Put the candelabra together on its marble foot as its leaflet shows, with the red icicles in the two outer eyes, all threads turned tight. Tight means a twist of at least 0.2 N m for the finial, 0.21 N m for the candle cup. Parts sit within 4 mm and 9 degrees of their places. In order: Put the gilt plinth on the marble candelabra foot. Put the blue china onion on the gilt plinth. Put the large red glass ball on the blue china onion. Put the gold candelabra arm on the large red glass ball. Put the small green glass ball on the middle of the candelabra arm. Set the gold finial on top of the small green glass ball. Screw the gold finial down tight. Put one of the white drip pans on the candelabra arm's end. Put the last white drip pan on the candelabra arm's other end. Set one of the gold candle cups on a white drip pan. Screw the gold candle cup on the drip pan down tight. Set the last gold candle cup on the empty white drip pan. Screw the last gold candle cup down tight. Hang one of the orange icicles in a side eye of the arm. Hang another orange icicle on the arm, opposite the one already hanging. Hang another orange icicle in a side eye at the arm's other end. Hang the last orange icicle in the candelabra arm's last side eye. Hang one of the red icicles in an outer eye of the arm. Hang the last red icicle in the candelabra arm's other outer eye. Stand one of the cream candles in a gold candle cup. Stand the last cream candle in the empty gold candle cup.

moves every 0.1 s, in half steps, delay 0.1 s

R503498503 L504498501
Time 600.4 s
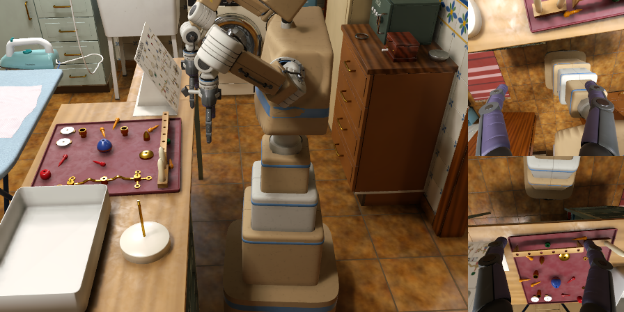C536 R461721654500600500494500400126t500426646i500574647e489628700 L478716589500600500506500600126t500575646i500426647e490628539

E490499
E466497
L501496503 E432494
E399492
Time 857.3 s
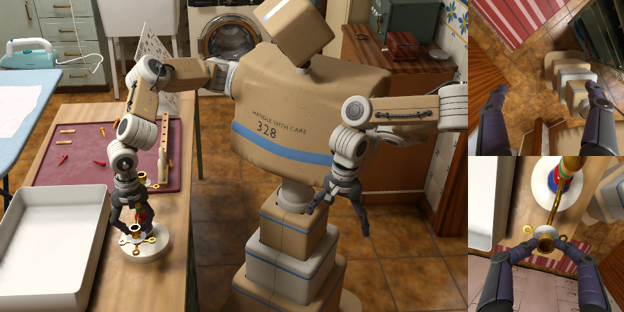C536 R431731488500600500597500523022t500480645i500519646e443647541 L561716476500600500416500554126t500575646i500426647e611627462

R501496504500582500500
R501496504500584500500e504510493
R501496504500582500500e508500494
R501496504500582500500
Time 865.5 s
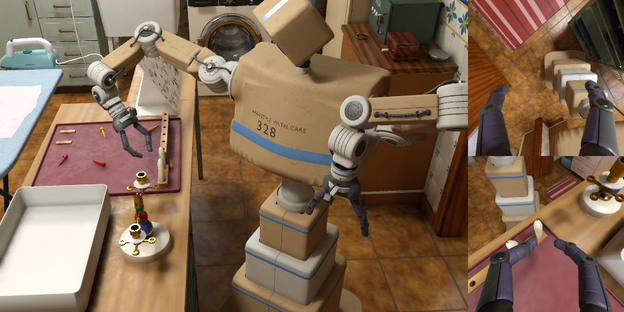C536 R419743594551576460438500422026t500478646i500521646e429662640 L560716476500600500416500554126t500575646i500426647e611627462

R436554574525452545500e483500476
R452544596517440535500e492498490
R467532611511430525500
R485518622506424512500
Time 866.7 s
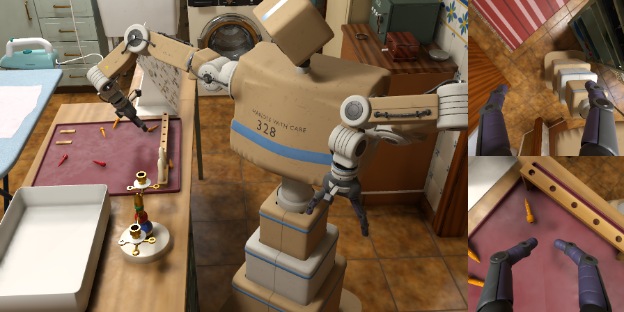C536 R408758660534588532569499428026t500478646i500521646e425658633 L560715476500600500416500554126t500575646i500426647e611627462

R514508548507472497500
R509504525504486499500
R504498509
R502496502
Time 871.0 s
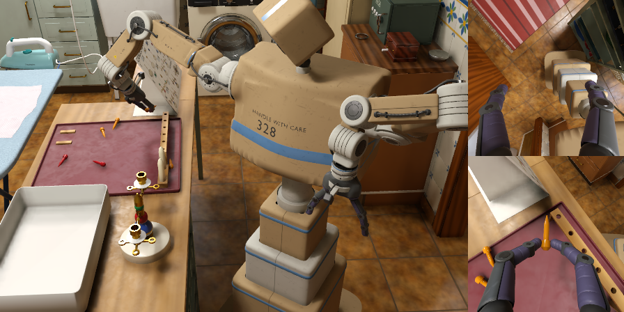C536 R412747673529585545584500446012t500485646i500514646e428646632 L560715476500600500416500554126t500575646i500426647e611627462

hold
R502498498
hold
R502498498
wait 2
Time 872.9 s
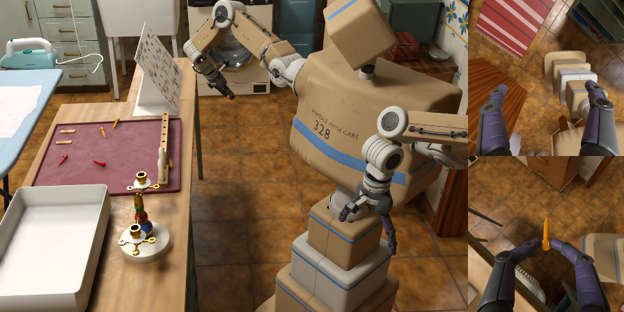C536 R499747697541585533563500422012t500485646i500514646e502646654 L578715464500600500438500578126t500575646i500426647e620627434

B494513486
hold
hold
hold
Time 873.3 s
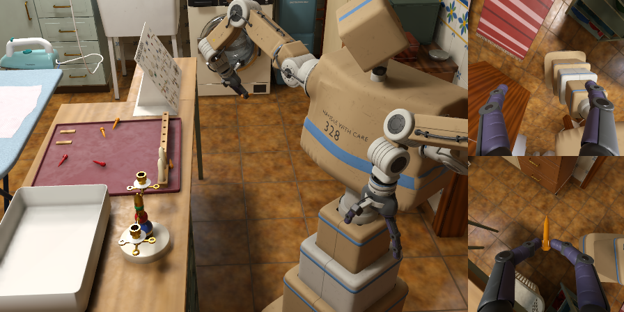C536 R506747698542585532561500421012t500485646i500514646e508646654 L578715463500600500440500580126t500575646i500426647e620627432

hold
hold
hold
hold
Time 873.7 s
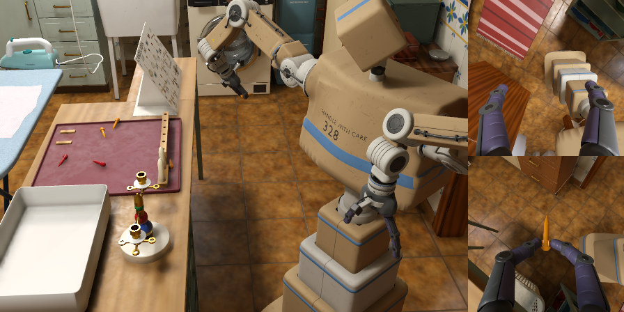C536 R506747698542585532561500421012t500485646i500514646e508646654 L579715463500600500440500580126t500575646i500426647e621627432

R488496483498506502500
R469494464497514506500
R450492442493522511500
R438492423492528513500
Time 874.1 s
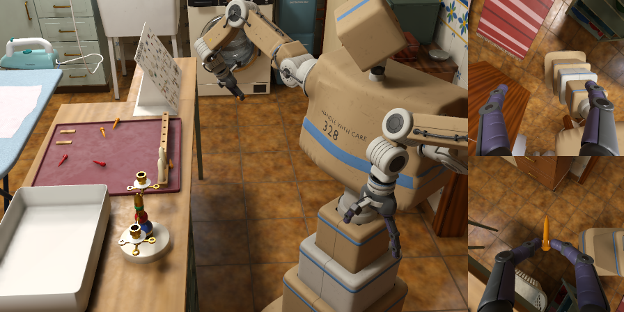C536 R500746691541587527554501416012t500485646i500514646e506647654 L578715463500600500440500580126t500575646i500426647e621627432

R430492410490532517500t500505499i500493498
R427492401490532519500t500506498i500491497
R426492397489530522500t500507497i500490496
R430494394489526524500t500508497i500488495e498498496
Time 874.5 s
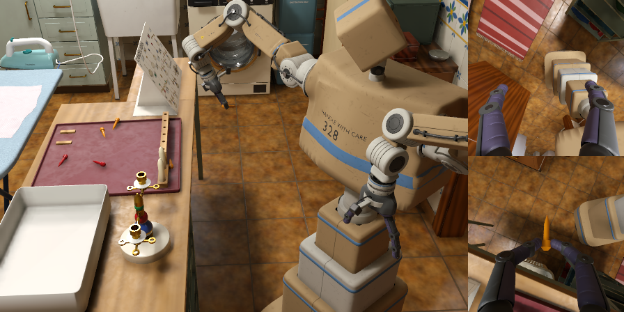C536 R486745674535593515536501407012t500485646i500514646e505648653 L578715463500600500440500580126t500575646i500426647e621627432

R436496393491522527500t500509496i500486494e504492499
R444496390491520527500t500510496i500485494
R447496388492514529500
R451498385492510533500
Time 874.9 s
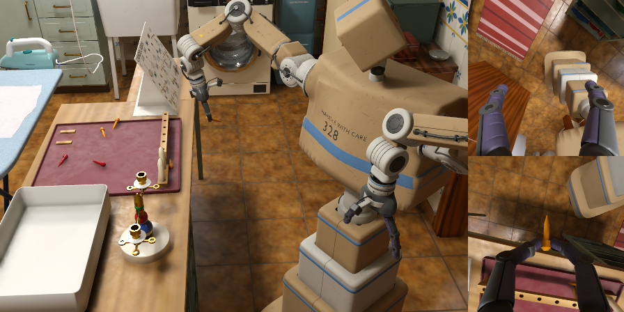C536 R470745648516599504521501402011t500486645i500514646e506648654 L578715463500600500440500580126t500575646i500426647e621627432

R456502381490506536500
R464504376491500537500
R474504376491494539500
R479506372489490542500
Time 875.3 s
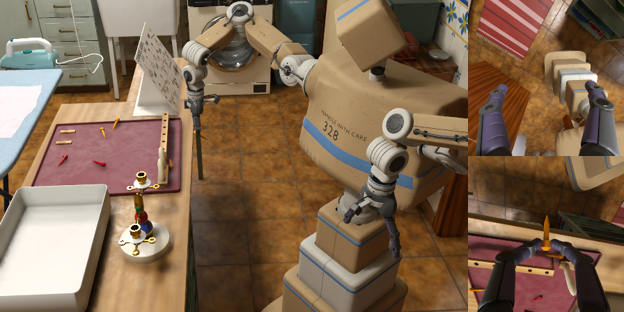C536 R461746623490599499520501402011t500486645i500514646e505653655 L578715463500600500440500580126t500575646i500426647e621627432

R486506375489486540500
R488504375489486538500
R490498390490488534500t500508497i500488495
R492494408491492527500t500509496i500486494e465620466
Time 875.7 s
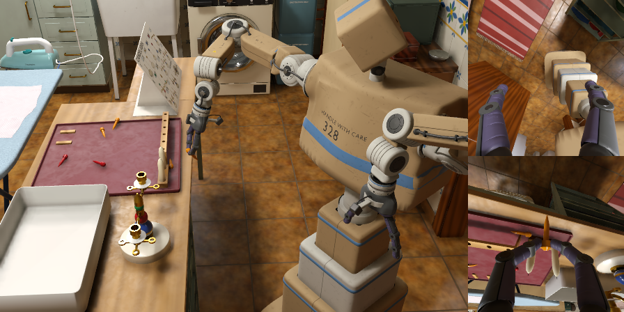C536 R458747600467594491528500404011t500486645i500514646e501665654 L578715463500600500440500580126t500575646i500426647e620627432

R493494414493494523500t500510496e462584456
R492490420494494519500t500508497i500488495e457532447
R495488426494496517500t500505498i500493497e459508447
R493486428494496517500t500504499i500494498e459492447
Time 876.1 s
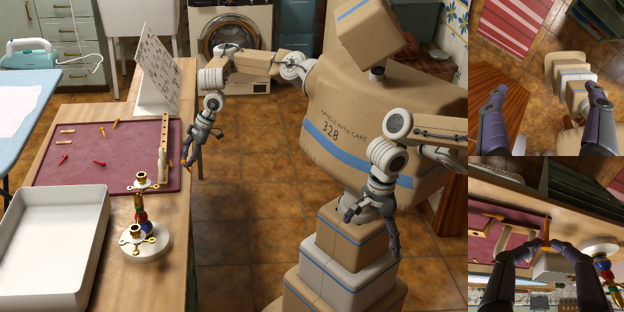C536 R455746581453586484532500405012t500486646i500514646e491682643 L578716463500600500440500580126t500575646i500426647e621627432

R494486422494498515500e453484433
R491482410494498517500e448472410
R489476397494500517500e445464388
R485468385494500519500e451446367
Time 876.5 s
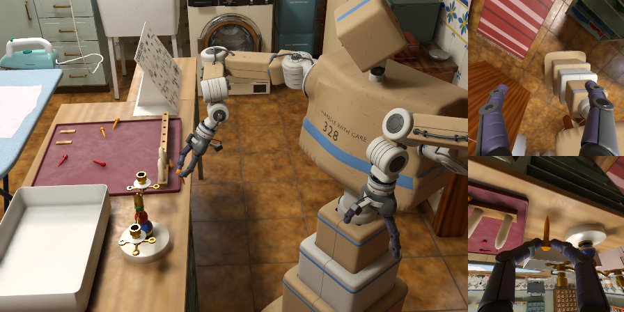C536 R452743562443580479534499406012t500485646i500514646e481677626 L578715463500600500440500580126t500575646i500426647e621627432

R487464381496502517500t500505498i500493498e463438354
R487458381496504515500e481428349
R486456379496506513500t500506498i500491497e501424349
R486454379498508512500t500507497i500489496e522418356
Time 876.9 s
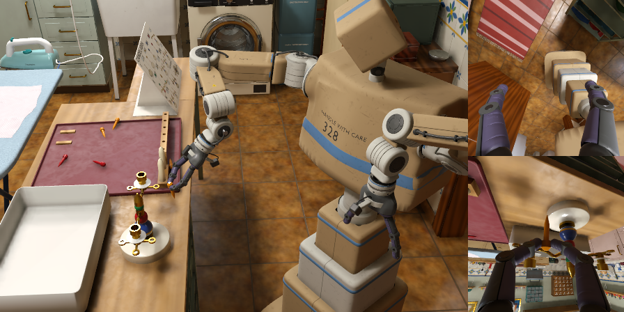C536 R448735537434572478531500405012t500486646i500514646e476663595 L578715463500600500440500580126t500575646i500426647e620626432

R487454383497508510500t500508496i500488495e541424362
R487450381497508510500t500509496i500487494e554438370
R487450381497508510500t500510496i500485494e556468386
R486454379497508508500e557498392
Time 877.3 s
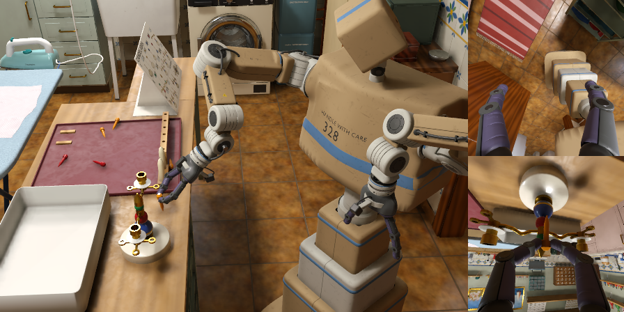C536 R445727515428567481526501403011t500486645i500514646e483651574 L579716462500600500440500580126t500575646i500426647e621627432

R489464382497506508500e558518400
R491482398497504508500e559530408
R494500422497504506500e547546427
R500522456
